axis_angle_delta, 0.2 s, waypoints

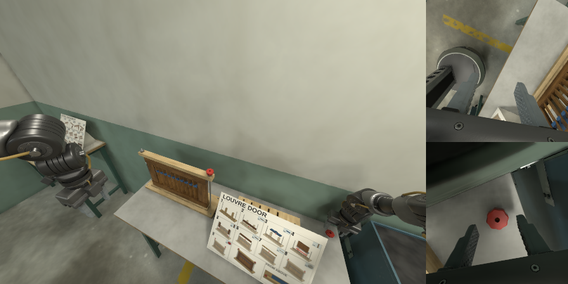R 419 -662 52, 5 -5 -100, -64 -77 0, 56. L 459 351 384, 0 0 -100, 94 -33 0, 54. Base. Camera 138 -9 836, 82 -9 -56, -11 -99 0

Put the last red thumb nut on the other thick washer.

right position: 0.0 0.0 -2.6; rotation: 0.05 -0.07 -1.00 0.5
left position: 0.0 0.0 0.0
base: 0.0 0.0 0.0
